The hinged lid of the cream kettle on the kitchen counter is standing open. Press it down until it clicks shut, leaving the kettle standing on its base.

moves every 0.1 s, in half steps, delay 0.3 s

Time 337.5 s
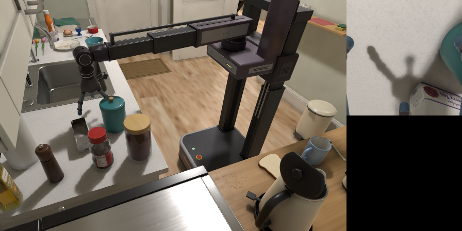C539 R409671473500600500538500408142t500418647i571541647m429541647e431609486

hold
R498500503500490500500t500505500i496498500m504498500
R495500511500474500500
R493500517500462500500t500504500i496498500m504498500
R491500521500456500500t500503500i497498500m503498500
R494500516500464500500t500503500i497498500m503498500
R496500509t500501500i500499500m500499500
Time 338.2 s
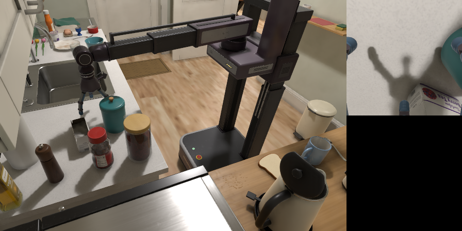C539 R408671475500600500550500413138t500423647i566539647m434539647e430609487

Rt500508502i488493503m512493503
Rt500501500i499500500m501500500
Rt500505501i492496501m508496501
Rt500496499i505503498m495503498
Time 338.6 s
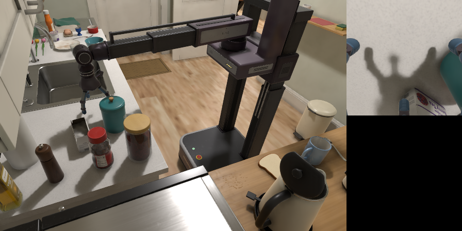C539 R408671477500600500563500422128t500427647i562536648m438536648e429609489

R500496500t500498499
R500484500e500484500
R500466500e500468500
R500448500e500454500
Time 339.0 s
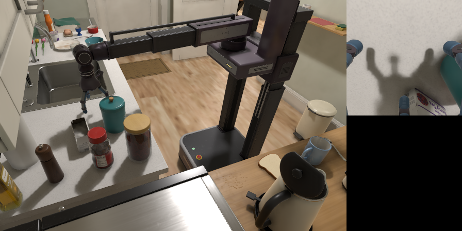C539 R408671477500600500563500422127t500427647i561535647m439535647e429609489

R500436500e500448500
R500434500e500446500
R500434500e500448500
R500434500e500448500
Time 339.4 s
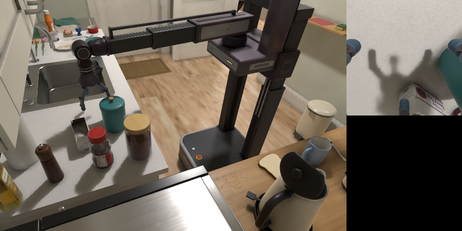C539 R408665477500600500563500422130t500427647i563537647m437537647e429604489

R500434500e500448500
R500434500e500448500
R500440500e500448500
R500454500e500454500
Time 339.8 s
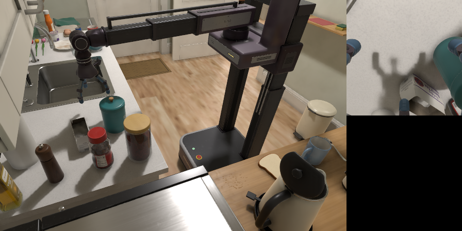C539 R408653477500600500563500422130t500427647i563537647m437537647e429592489

hold
hold
hold
hold
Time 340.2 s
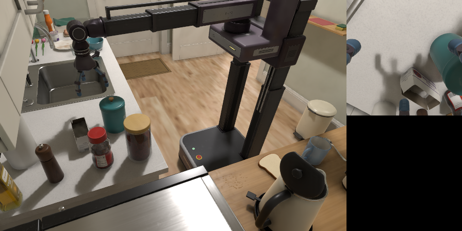C539 R408645477500600500563500422130t500427647i563537647m437537647e429584489

hold
R500500500497500505500t500504500i498499500m502499500
R502498501494500513500t500506500i496498500m504498500
R507496500488500521500i496498500m504498500
R512492496483498529500i496498500m504498500
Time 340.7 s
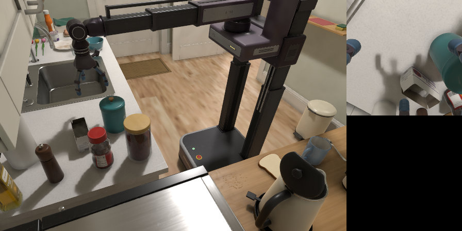C539 R408645477500600500563500422130t500428647i563537647m437537647e430584489

R522486488479496534500i496498500m504498500
R531478482479496539500t500501500i496498500m504498500
R542472473478494540500t500502500i496497500m504497500
R551466467476492539500t500503500i496497500m504497500
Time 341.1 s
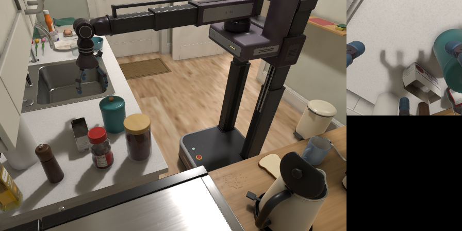C539 R408644476486599492563503423119t500433647i558534647m442534647e441584494

R558462460477490538500t500503500i496497500m504497500
R565458452477488538500t500503500i496498500m504498500
R574452443477484538500t500503500i496498500m504498500
R582450439477482535500t500503500i496498500m504498500
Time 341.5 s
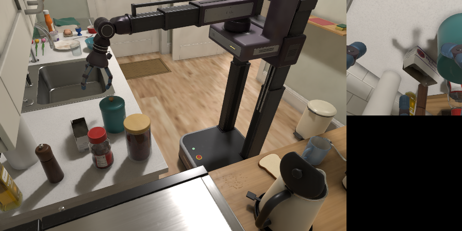C539 R414640472466592480565508424110t500435647i554531647m446531647e457583497

R588448436478480533500t500504500i496498500m504498500
R592450431480478530500t500504500i496498500m504498500
R595454426482476527500t500504500i496497500m504497500
R597460423486476522500t500504500i496497500m504497500
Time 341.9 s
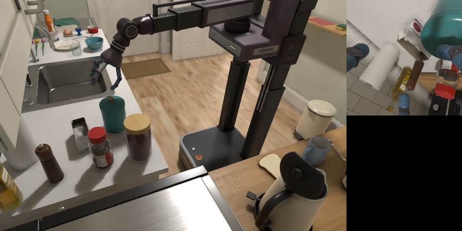C539 R427631461448578464569513429101t500439647i550529647m450529647e479583498

R600466422488476518500t500504500i496497500m504497500
R600474422492474516500t500504500i496498500m504498500
R599482420497474512500t500503500i496498500m504498500
R598490419499472509500t500504500i496498500m504498500
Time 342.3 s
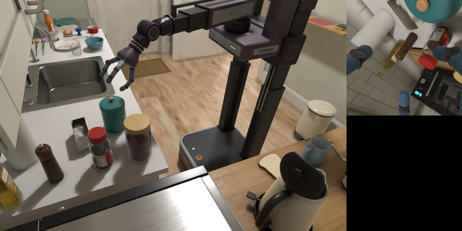C539 R446622446443562446577519439089t500445647i544525647m456525647e502583495

R599496417501472506500t500505500i496498500m504498500
R599498417501472506500t500505500i496498500m504498500
R599498417503472507500t500505500i496498500m504498500
R600500415503472507500t500505500i496497500m504498500
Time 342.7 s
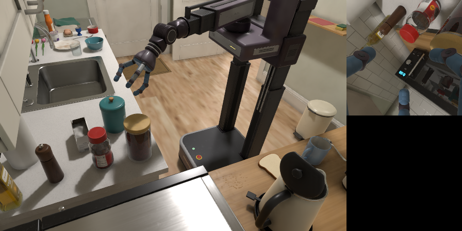C539 R465618431448557436585524452079t500449647i540523647m460523647e514583488

R600500415504474505500t500505500i496497500m504497500
R600500415502474504500t500505500i495497500m504497500
R597500416501474506500t500505500i495498500m505497500
R597500416501474506500t500505500i495498500m505498500
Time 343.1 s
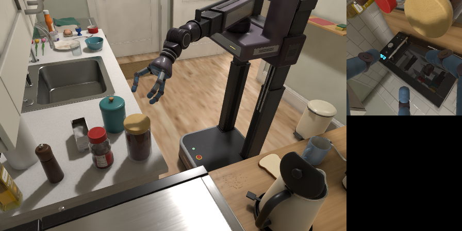C539 R483618415457556429590528468068t500456647i535520647m464521647e525583477

R597500416503474507500t500505500i495497500m505498500
R600500415504474505500t500505500i495497500m505497500
R599500417502474504500t500505500i495497500m504497500
R599498417502476504500t500505500i495497500m504497500
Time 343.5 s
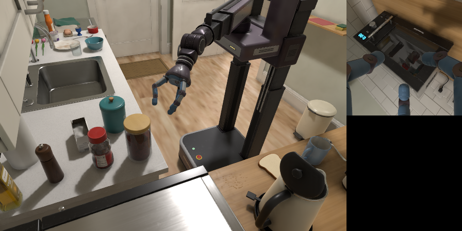C539 R502618399467556424593532483055t500462647i530517647m470517647e535584466

R599500417501476506500t500505500i495497500m505497500
R600500418501476506500t500505500i495497500m505498500
R600500418501476506500t500505500i495497500m505498500
R602500419499476504500t500505500i495497500m505497500
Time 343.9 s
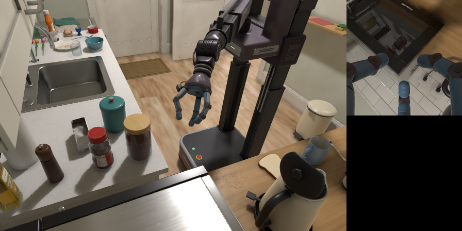C539 R520618383477557421594535498043t500468647i524514647m475514647e544583453

R601500421499478504500t500505500i495497500m505497500
R596500425499480504500t500505500i495497500m505497500
R585500434499482504500t500505500i495497500m505497500
R572500447499484504500t500505500i495497500m505497500
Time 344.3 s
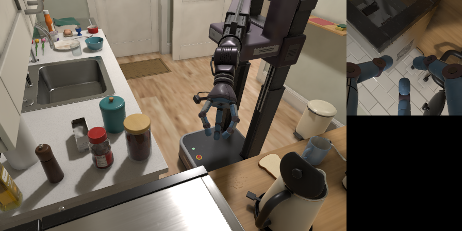C539 R539618368487557419591539512029t500475647i518510647m481511647e555583440

R550500464t500505500i495497500m505497500
R532498478499494502500t500505500i495497500m505497500
R515498488t500505500i495497500m505497500
Rt500505500i495497500m505497500
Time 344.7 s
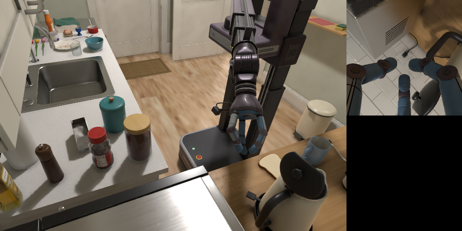C539 R554618356494557418588541522016t500481647i512507647m487508647e563583430

R500500500t500505500i495497499m505497499
Rt500505500m505497499
Rt500505500
R501500498t500506499
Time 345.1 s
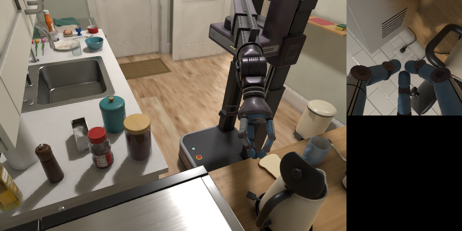C539 R557618354495556418588542524004t500488647i507504647m492505647e564583429

R507500493498498499500t500504498i493497497m506497497
R516498484498496499500t500504497i493496496m507496496
R532498471498494499500i493496496
R546496461498494499500t500504498
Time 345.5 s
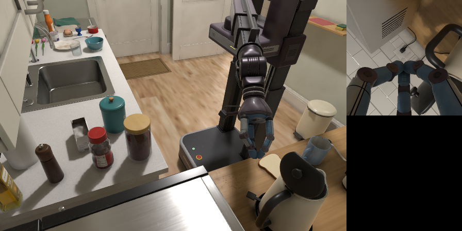C539 R557618354495556418588542524000t500492647i507504648m493504648e565584429

R556496463498492499500
R561496473500492500500
R558498493500492500500
R552500508500494500500
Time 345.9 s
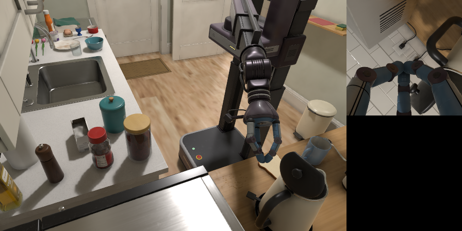C539 R564618348499555417587541526000t500491647i506503647m494503647e569584423

R547502519500494500500
R544504524502494501500i494497497m506497497
R545506526504494501500
R550510526507494500500
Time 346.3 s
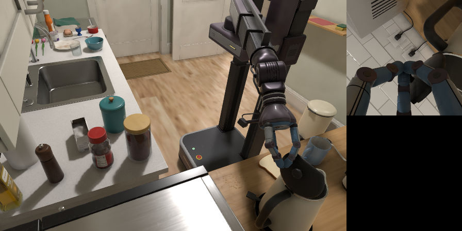C539 R574618347502555417586541530000t500491647i506503647m494503647e576584423

R551516524512494501500
R551524524516492501500
R548534522521492502500
R542540521525494502500
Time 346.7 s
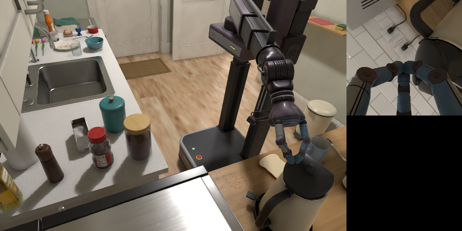C539 R583619352505558418585541534000t500491647i506503647m494503647e582584427

R533542515528496502500
R525540509529496503500
R516530506523498501500i495497496m505497496
R509520504516498501500
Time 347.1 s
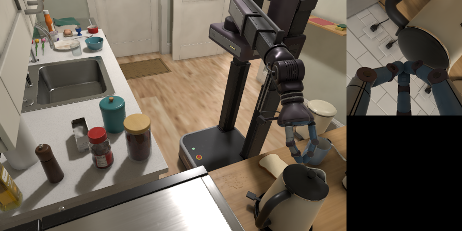C539 R591626356508568427583537543000t500491647i506503647m494503647e588584425

R503510502509500501500i495497497m505497497
hold
R500502500
hold
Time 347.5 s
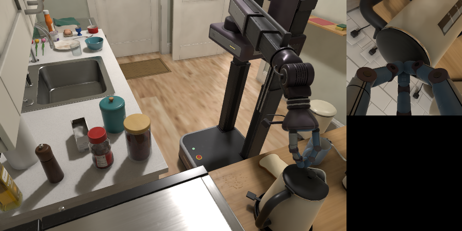C539 R594631357508577437582531549000t500492647i506503647m493503647e590584421

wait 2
R500504500502500501500
R500508500506500502500
R500512500509500501500
R500512500511500502500
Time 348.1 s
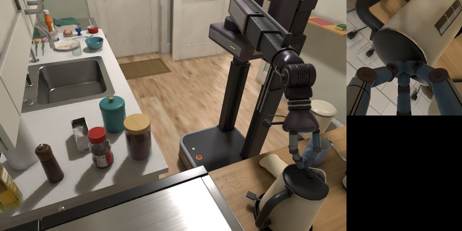C539 R595631357508578438582531549000t500492647i506503647m493503647e590584420

R500512500511500502500
R501512498511500502500
R499514497512500501500m505497497
R499500497498500499500i498499499
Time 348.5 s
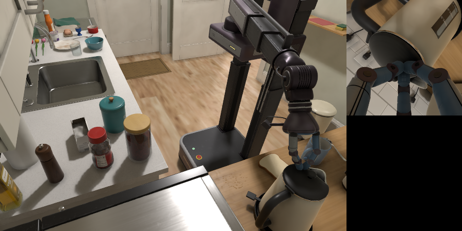C539 R595633357507581441581530550000t500492647i506503647m493503647e590584418

Rt500505497
R499498497
Rt500504498m505498497
Ri498499499
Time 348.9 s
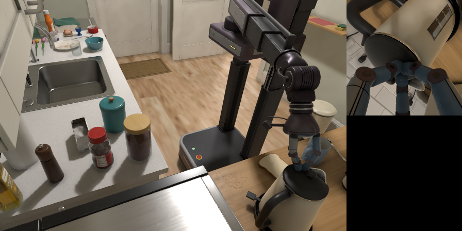C539 R595634358507582444581528551000t500490647i504501645m492502647e590584417

hold
Ri498500498
R500494500494500501500t500503498i498500499
R498484503488500499500t500502499i500501500m503499499
R498468513475500498500t500482506i517511507m485509506
R497454527466500497500t500446507i548528508m453527507
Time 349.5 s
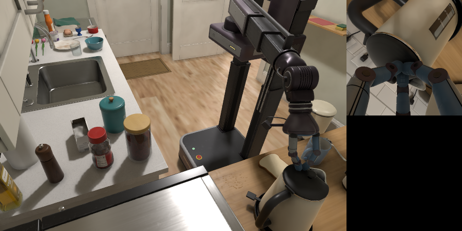C539 R595634357507582443581529550000t500490647i505502645m492502647e590584418

R494448552465500496500t500437502i563537500m437536500
R491450575467500495500t500448493i551530493m451529493
R488460593473502497500i528516491
R486470601482502498500i509505495
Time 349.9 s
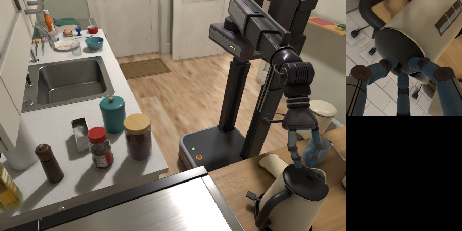C539 R594628360508572431582535545066t500455655i533519655m464518655e589584430

R489482596488502499500t500498498m497503498
R491490583
R493496560
R496498538m501500500
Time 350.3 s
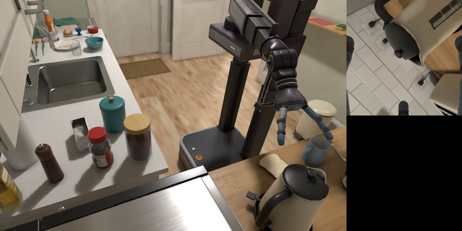C539 R592621376508560421583540539142t500417647i572542647m428540647e587584453

R498498518
Ri499499500m501500500
hold
Rt500500501
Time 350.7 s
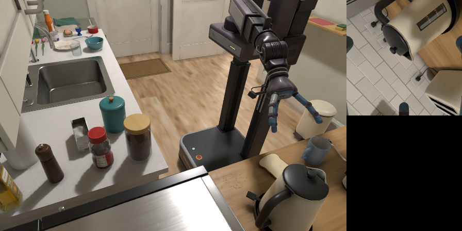C539 R591620387508559419583541538142t500418646i572542646m428541647e587584462

hold
hold
hold
hold
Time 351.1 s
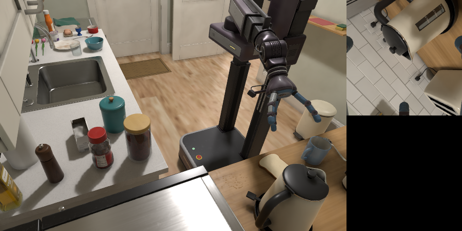C539 R591620387508559420583541538142t500417646i571541646m429541647e587583462

hold
hold
hold
hold
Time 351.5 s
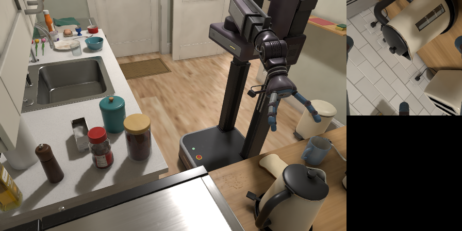C539 R591620387508559420583541538142t500418647i571541646m429541647e587583462

hold
hold
hold
hold
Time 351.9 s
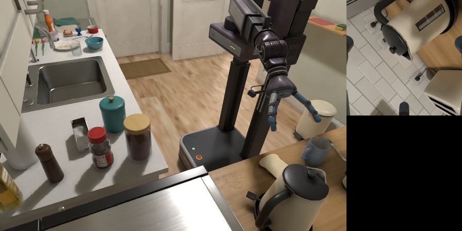C539 R591620387508559420583541538142t500418647i571541646m429541647e587583462

done
